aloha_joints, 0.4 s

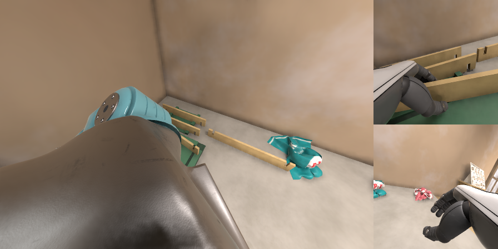R joints -1 43 -4 120 34 -39 36, 491 -270 155, 39 40 -83, 92 -9 39, 34, tips 15 22 124, 21 71 125, 4 71 125. L joints -49 17 54 96 103 -42 -28, 149 556 30, 41 -35 -84, -74 -66 -8, 31, tips 15 -24 124, 21 -69 125, 4 -70 125. Torso joints 350. Base. Head 69 48. Camera 82 74 607, 24 63 -74, 93 -36 0
[-0.859, 0.294, 0.937, 1.674, 1.799, -0.739, -0.493, 0.32, 0.015, -0.024, 0.124, 0.021, -0.069, 0.125, 0.004, -0.070, 0.125, -0.010, 0.743, -0.072, 2.090, 0.600, -0.685, 0.626, 0.35, 0.015, 0.022, 0.124, 0.021, 0.071, 0.125, 0.004, 0.071, 0.125, 0.350, 0.000, 0.000, 0.000, 1.202, 0.831]

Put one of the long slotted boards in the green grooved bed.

[-0.867, 0.302, 0.940, 1.688, 1.793, -0.735, -0.472, 0.32, 0.015, -0.024, 0.124, 0.021, -0.069, 0.125, 0.004, -0.070, 0.125, -0.010, 0.743, -0.073, 2.090, 0.600, -0.685, 0.626, 0.35, 0.015, 0.022, 0.124, 0.021, 0.071, 0.125, 0.004, 0.071, 0.125, 0.350, 0.000, 0.000, 0.000, 1.201, 0.831]
